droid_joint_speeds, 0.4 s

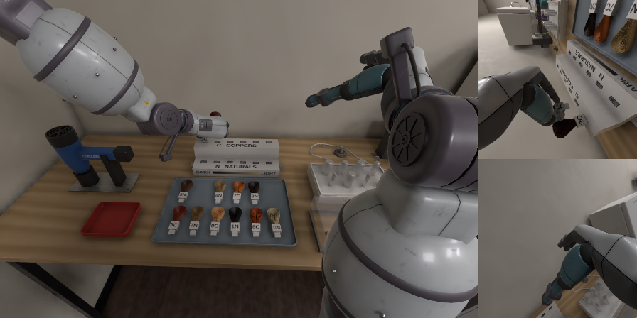R joints 62 -12 -17 139 -7 -89 60, 673 24 402, 62 68 -39, 79 -52 33, 119, tips 21 -14 152, 30 130 154, 6 130 155. L joints -9 138 1 118 -35 -32 89, 779 379 147, 77 37 -53, -42 91 2, 8, tips 22 -38 153, 23 -78 155, 9 -56 79. Torso joints 399. Camera 226 35 541, 70 32 -63, 42 -91 0

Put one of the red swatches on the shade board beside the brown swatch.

[0.00, 0.00, 0.00, 0.00, 0.00, 0.00, 0.00, 0.00, 0.000, 0.000, 0.000, 0.000, 0.000, 0.000, 0.000, 0.000, 0.000, -0.02, -0.08, 0.07, -0.01, 0.08, 0.05, -0.14, 1.00, 0.000, 0.000, 0.000, 0.000, 0.000, 0.000, 0.000, 0.000, 0.003, -0.001]
